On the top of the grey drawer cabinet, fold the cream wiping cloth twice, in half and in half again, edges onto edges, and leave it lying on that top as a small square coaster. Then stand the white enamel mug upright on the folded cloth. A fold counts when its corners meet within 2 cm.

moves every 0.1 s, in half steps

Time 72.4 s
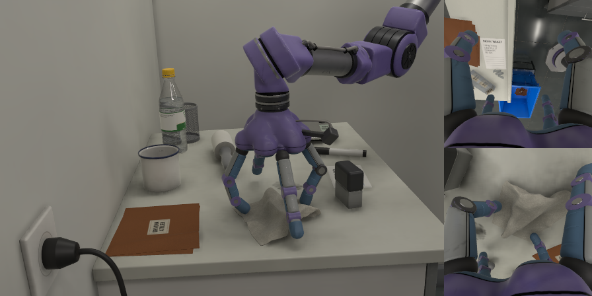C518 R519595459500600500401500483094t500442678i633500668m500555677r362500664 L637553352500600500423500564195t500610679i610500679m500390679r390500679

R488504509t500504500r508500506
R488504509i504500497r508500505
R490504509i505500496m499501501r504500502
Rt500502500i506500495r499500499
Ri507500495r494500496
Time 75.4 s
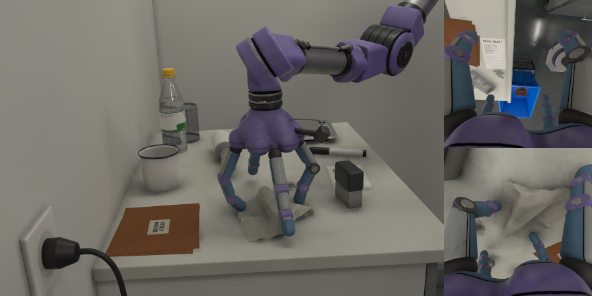C518 R517595461500600500401500484092t500442679i634500668m500553678r364500666 L637553352500600500423500564195t500610679i610500679m500390679r390500679

Rt500481500i512500490m500525501r490500492
R498504499m500522500
R498504499501500498500t500494499i505500496m500517499
R498504499i505500496m500513500r496500496
Rt500499500i503500497
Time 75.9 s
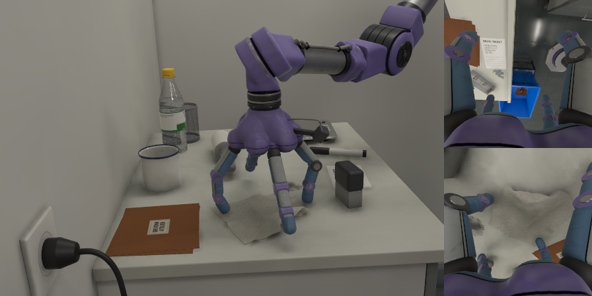C518 R516595461500600500401500483139t500423679i644500659m500581678r356500659 L637553352500600500423500564195t500610679i610500679m500390679r390500679

R499502497
Ri502500498m501501500r496500496
R498502499i504500496m501499500r497500497
R498502499i504500496m501497500
Rm501496500
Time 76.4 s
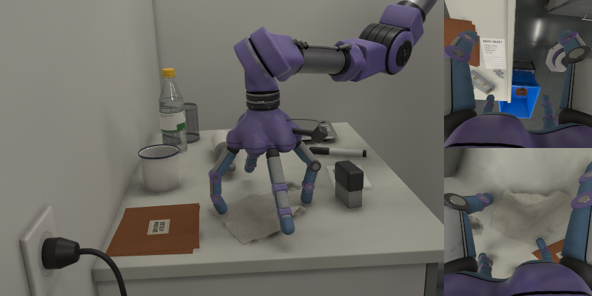C518 R516595461500600500401500483142t500422679i643500660m500584678r358500661 L637553352500600500423500564195t500610679i610500679m500390679r390500679

R499504497i504500496m500496501
R498502499i503500497m500495501r497500497
R498502499m501495501
Rm501495501
R500504500m501495500r497500497
Ri503500497
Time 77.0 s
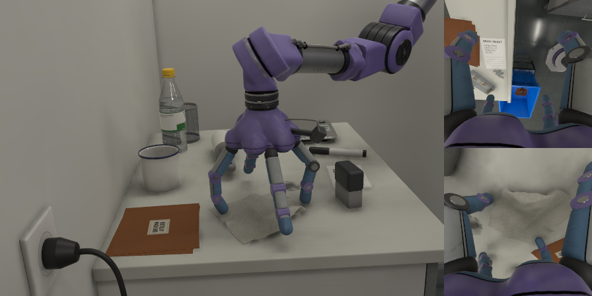C518 R515595460499600500401499483137t500422679i642500661m500578679r360500663 L637553352500600500423500564195t500610679i610500679m500390679r390500679

Rr497500497
Rr494500494
Ri503500497m500497501
R502494501
R502482501t500503500i505500495m500494501
R500470500t500511500m500488500
R498462499t500511500m500488500
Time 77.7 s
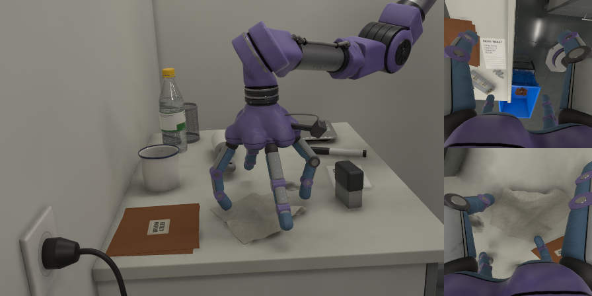C518 R515592460500600500401500483126t500426679i640500662m500571679r360500663 L637553352500600500423500564195t500610679i610500679m500390679r390500679

R498464499t500511500m500488500
R498468499t500512500m500488500
R498480499501496498500t500512500m500487500
R496492501501490498500t500512500m500487500
R492500504500486500500t500512500m500487500
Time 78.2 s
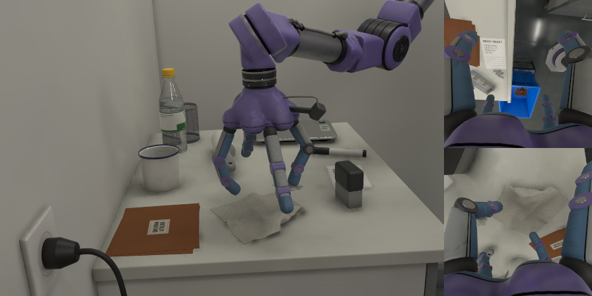C518 R515585460501600500402501480087t500445679i641500662m500552679r360500663 L637553352500600500423500564195t500610679i610500679m500390679r390500679

R490500503500486500500t500512500m500493500
R492500504500486500500t500505500m500493499
R493500502500486500500t500505500
R493500502500486500500t500504499i505500496m500492498r495500495
R491500501500486500500t500502500i505500495m500498500r494500495
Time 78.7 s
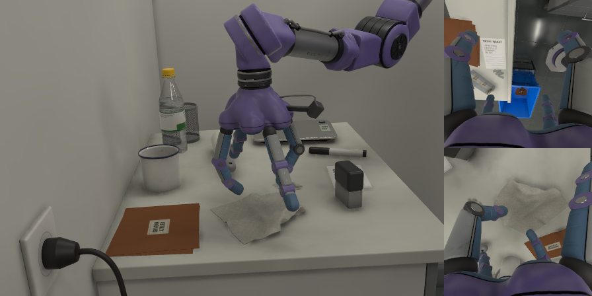C518 R513586461501600500405501468064t500458679i641500662m500541678r360500663 L637553352500600500423500564195t500610679i610500679m500390679r390500679

R492500504500486500500t500505498i504500496m500493498r495500496
R492500504500488500500t500501501i505500496m500502501r495500496
R492500504500488500500t500500501i503500497
R493500502500486500500
R493500502500486500500i505500496r498500498
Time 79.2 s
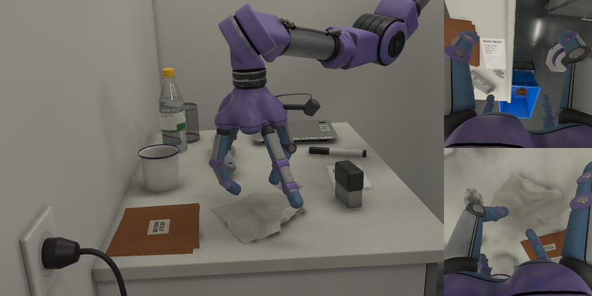C518 R511586462501600500410501456062t500459679i641500662m500540679r356500659 L637553352500600500423500564195t500610679i610500679m500390679r390500679

R493500502500486500500i505500496
R493500502500486500500
R493500502500486500500i503500497
R493500502500486500500
R493500502500486500500
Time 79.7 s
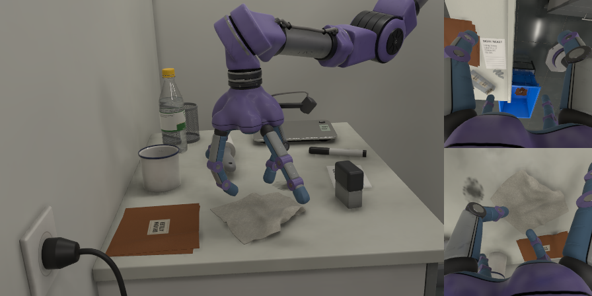C518 R509586462501600500417501445062t500459679i646500658m500541679r356500659 L637553352500600500423500564195t500610679i610500679m500390679r390500679

R492500504500488500500
R492500504500488500500
R495508502500490500500
R497516501
R500524500
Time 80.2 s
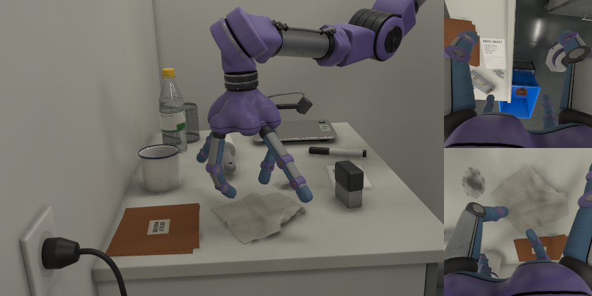C518 R507587463501600500422501437062t500459679i646500657m500541679r356500659 L637553352500600500423500564195t500610679i610500679m500390679r390500679

R500524500t500497500m500503500
R500524500
R500522500
R503520499
R500516500
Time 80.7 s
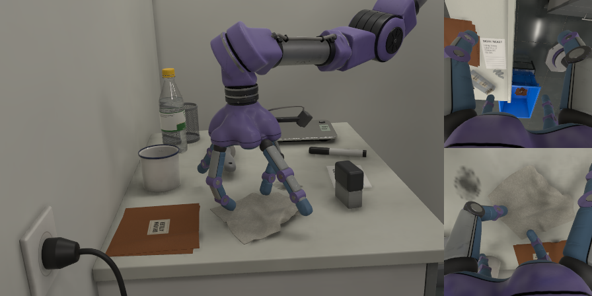C518 R507593463501600500422501438068t500456679i646500657m500544679r356500659 L637553352500600500423500564195t500610679i610500679m500390679r390500679

R500510500
hold
hold
R500502500t500498500m500502500
R500506500
R500510500499500502500
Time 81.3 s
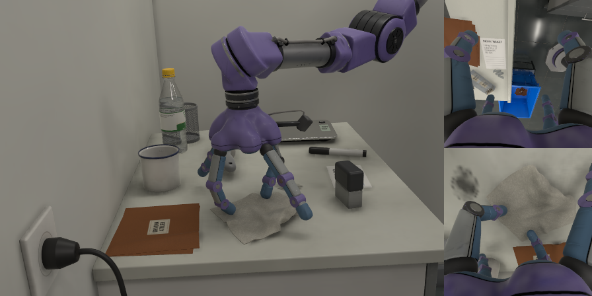C518 R507595463501600500422501438070t500455679i646500657m500545679r356500659 L637553352500600500423500564195t500610679i610500679m500390679r390500679

R500512500
R500516500
R500500500
Rm499503501
hold
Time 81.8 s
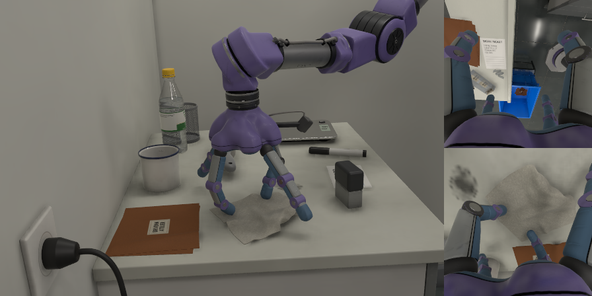C518 R507595463501600500422501438071t500454679i646500657m500545679r356500659 L637553352500600500423500564195t500610679i610500679m500390679r390500679

hold
hold
hold
R506500494501502498500
R514502477500506500500
R523502464500512500500
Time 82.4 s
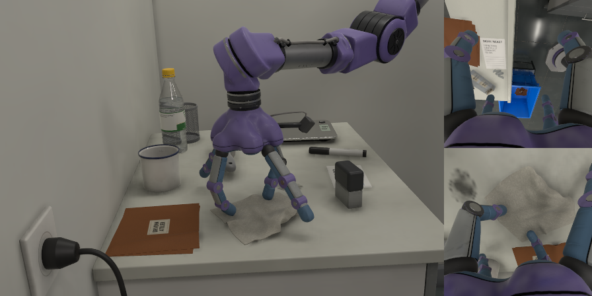C518 R508595462501600500421501438072t500454679i646500657m499545679r356500659 L637553352500600500423500564195t500610679i610500679m500390679r390500679

R527502461500516500500m501501501
R525502464500520500500
R526502467502526501500m502501501
R525502471502530501500
R524502473501532498500
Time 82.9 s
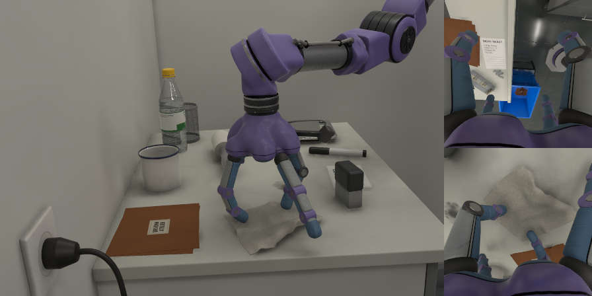C518 R515595452500600500410500456071t500454679i646500657m499545679r356500659 L637553352500600500423500564195t500610679i610500679m500390679r390500679

R520502479501532498500
R520502479500532500500
R522502480500532500500
R519502481500532500500
R519502481501532498500m501501500
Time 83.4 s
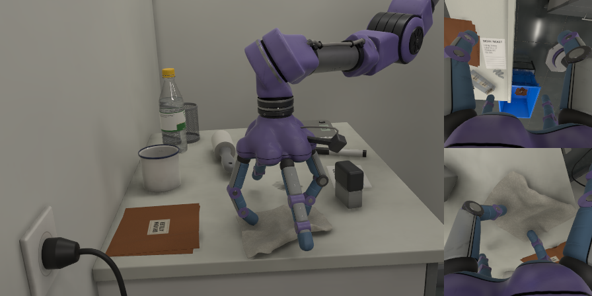C518 R520595447500600500402500481072t500454679i646500657m500546679r356500659 L637553352500600500423500564195t500610679i610500679m500390679r390500679

R522502480501532498500
R523502476500532500500
R524502474500530500500m501500500
R525502471498530499500
R528502469498530499500
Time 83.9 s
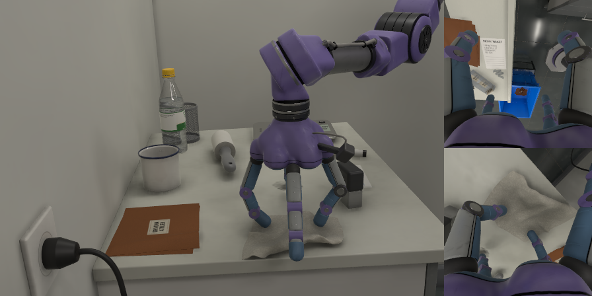C518 R526595440500600500401500512072t500455679i646500657m501546679r356500659 L637553352500600500423500564195t500610679i610500679m500390679r390500679

R528502468500526500500
R529502466501524498500m500499500
R523502472501518498500
R512502485t500500499m499499500
hold
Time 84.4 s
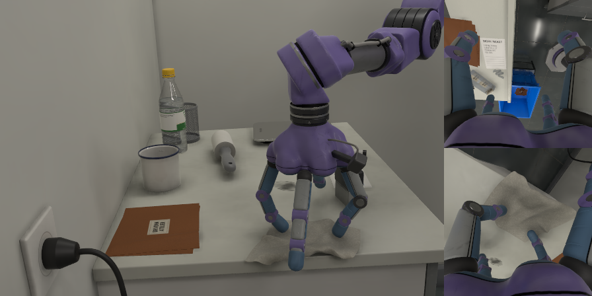C518 R532595433500600501405500530071t500455679i646500657m501545679r356500659 L637553352500600500423500564195t500610679i610500679m500390679r390500679

Rm499500501
Rt500500501
R499502502t500500501
R499502508
R497502516
R493502519
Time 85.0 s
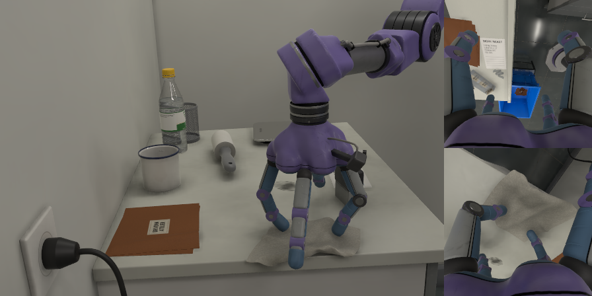C518 R532595435500600500404500529070t500455679i646500657m500544679r356500659 L637553352500600500423500564195t500610679i610500679m500390679r390500679

R493502519
R494502517500498500500
R494504517m500502500
R493502519
R493502519
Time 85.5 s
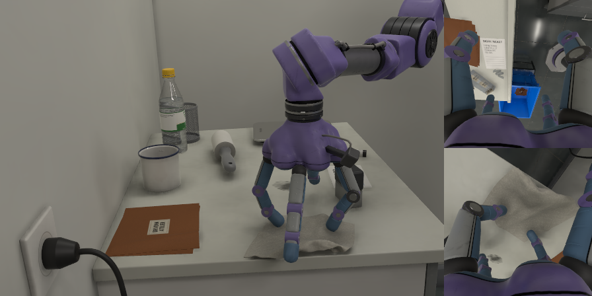C518 R530595439500600500404500529071t500455679i646500657m500545679r356500659 L637553352500600500423500564195t500610679i610500679m500390679r390500679

R493502519m499502501
R494502517500498500500
R493502519
R493502519m500502500
R493504519t500500499
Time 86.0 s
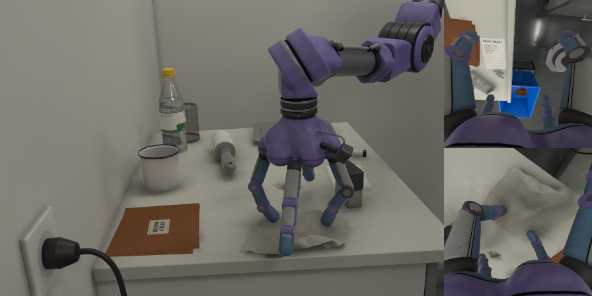C518 R529595444500600500404500528071t500455679i646500657m500545679r356500659 L637553352500600500423500564195t500610679i610500679m500390679r390500679

R493502519
R493502519500498500500m499502501
R494502517
R496502518t500501500i499500501m500498500r499500498
R496502518t500505499i494500505m500493498r501500501
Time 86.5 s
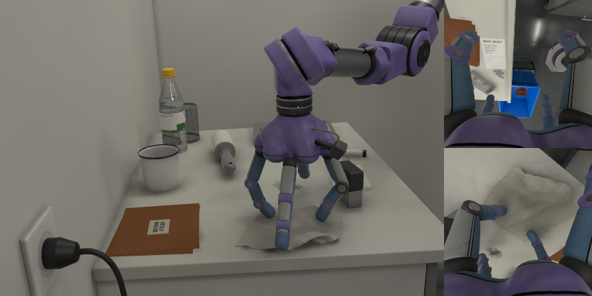C518 R527595448500600500404500527069t500455678i646500658m500544678r357500661 L637553352500600500423500564195t500610679i610500679m500390679r390500679

R493502519t500506498i493500506m500490497r506500505
R494502517t500504499i492500506m500493498r507500506
R494502517500498500500i492500506m500498500r507500505
R495500515t500500501i492500506m500502501r504500503
R496500511t500499501i493500505r499500499
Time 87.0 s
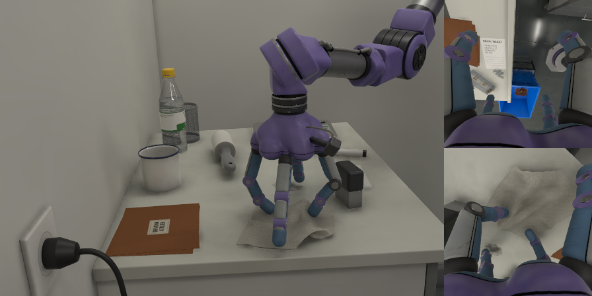C518 R526595452500600500403500526058t500460677i633500667m500538677r369500669 L637553352500600500423500564195t500610679i610500679m500390679r390500679

R499502504t500499501i497500502m500502501r494500495
Ri502500499m500502501r492500494
Ri505500496r492500493
R500502500t500499501i506500496r492500493
R497502503t500498501i505500496m500502501r495500496
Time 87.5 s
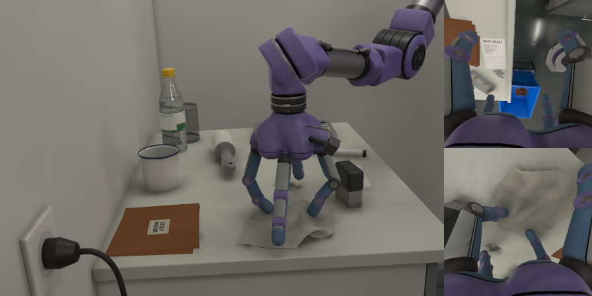C518 R526595453500600500403500526060t500460678i636500666m500539678r364500666 L637553352500600500423500564195t500610679i610500679m500390679r390500679

R492502510t500495501i506500495m500506501r491500492
R490502518500500500500t500492501i507500494m500509501r492500493
R489504519t500492501i507500494m500509501r491500492
R488504517t500493501m499508501
R488504517t500495500m499507501r495500496
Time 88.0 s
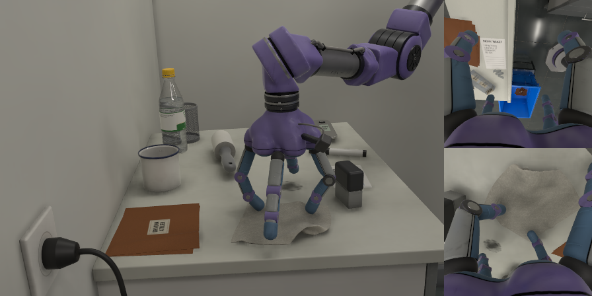C518 R523595456500600499403500526076t500451679i645500658m500547678r356500659 L637553352500600500423500564195t500610679i610500679m500390679r390500679

R487504519500498500500t500496500m499507501r496500497
R488504521t500497500m499507501r498500498
R489504519
R490504518m500503501
R488502517t500503499i498500502m500495499r501500500
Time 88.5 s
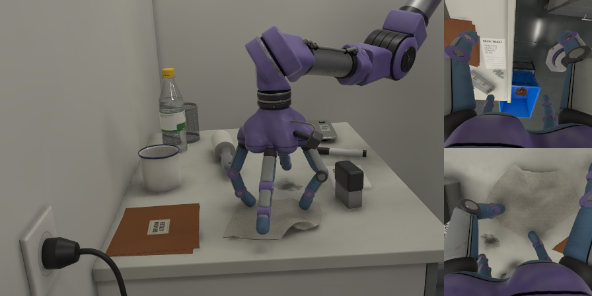C518 R520595461500600499403500525080t500449678i645500658m500549678r356500659 L637553352500600500423500564195t500610679i610500679m500390679r390500679

R487502519t500507498i494500505m500489497r503500503
R487502519t500510497i492500506m500486496r507500505
R488502517t500507499i492500506m500491498r507500506
R488502517t500494502i506500495m500510503r493500494
R488502517i507500495
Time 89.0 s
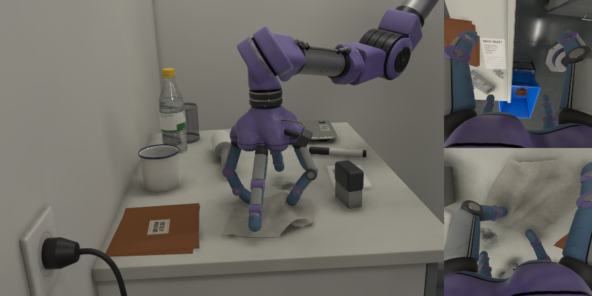C518 R517595465500600499403500525068t500455677i641500661m500542677r359500662 L637553352500600500423500564195t500610679i610500679m500390679r390500679

R487504519i507500495r492500493
R490506518502498501500t500496502m500506502
R489504519t500496502m499506502
R489504519m499507502
R490506516
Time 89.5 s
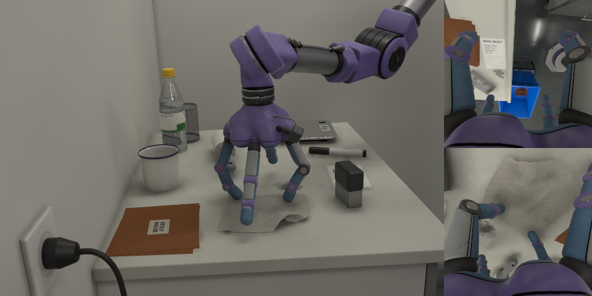C518 R514595469500600500403500524079t500450679i645500658m500548678r354500658 L637553352500600500423500564195t500610679i610500679m500390679r390500679

R495506509m499506501
Ri501500499
hold
hold
R503506497t500496500m500508501
R513504475500502500500
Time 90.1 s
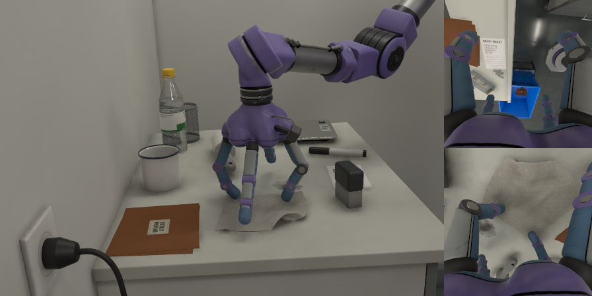C518 R514595470500600500403500524080t500450679i645500659m500549678r354500657 L637553352500600500423500564195t500610679i610500679m500390679r390500679

R524504451500504500500t500495501m500509502
R530504438500504500500
R531504437500504500500t500502499m501500500
R528504438501504498500t500508498i499500501m501489498r504500503
R529504436501506498500t500512496i495500504m501481495r507500506
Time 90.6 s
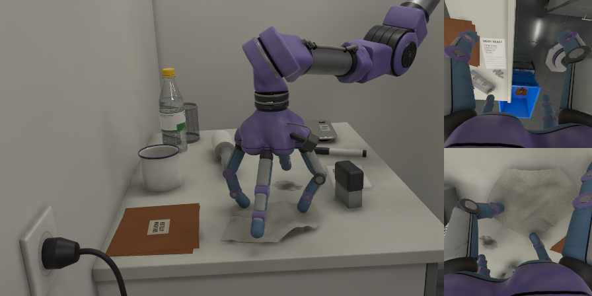C518 R520595456500600500404500528085t500449678i644500659m499554679r355500658 L637553352500600500423500564195t500610679i610500679m500390679r390500679

R529502436t500513496i491500507m501479494r508500506
R528500438500504500500t500509498i492500507m501488497r508500506
R526498439500504500500t500490503i507500494m501512504r494500495
R528500440500506500500
R528500440i508500493
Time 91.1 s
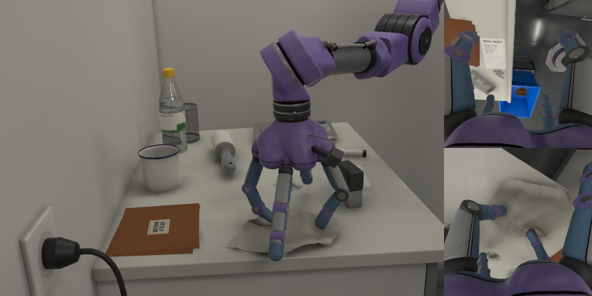C518 R527595440501600501405500533075t500452678i643500660m500546678r357500660 L637553352500600500423500564195t500610679i610500679m500390679r390500679

R526504445497504501500t500496501m500507501
R516504465
R507504487m501503501
hold
hold
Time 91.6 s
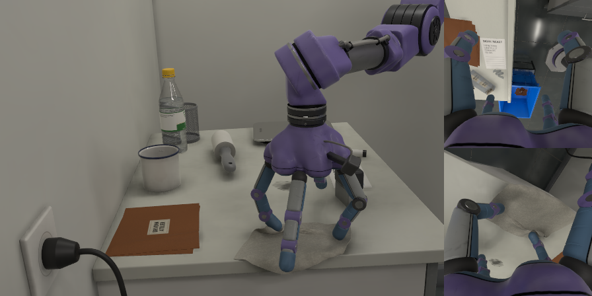C518 R530595433500600500406500534085t500448679i646500657m499552678r354500658 L637553352500600500423500564195t500610679i610500679m500390679r390500679

hold
R503504499501498498500t500498500m502503501
R507504492501492498500t500497500
R510504482499486497500m502503501
R513504481498484499500t500499500
R513504481498482499500
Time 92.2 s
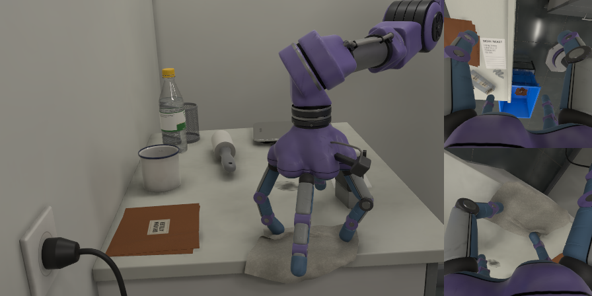C518 R532595430500600500404500527089t500446679i646500657m500554679r354500658 L637553352500600500423500564195t500610679i610500679m500390679r390500679

R513504481501482498500t500502500i499500501m501497500
R513502481499484497500t500505499i495500504m500492498r504500504
R513502481499484497500t500508498i493500506m500488497r508500506
R511502487499486497500t500506499i492500506m500492498r508500506
R505500491t500502500i492500506m500497500r508500506
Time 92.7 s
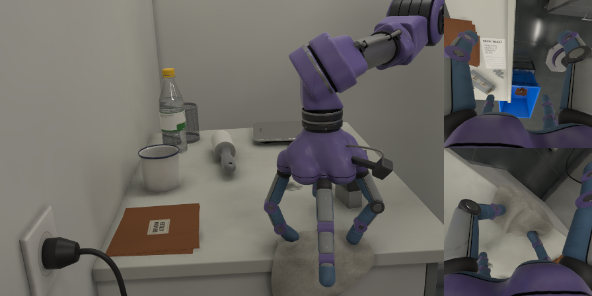C518 R535595425500600500401500514074t500452677i641500662m500546677r360500663 L637553352500600500423500564195t500610679i610500679m500390679r390500679

Rt500500501i492500506m500500501r508500506
Ri493500505r507500505
Ri497500502m500501501r503500502
Ri501500499r498500499
Ri504500497r496500497
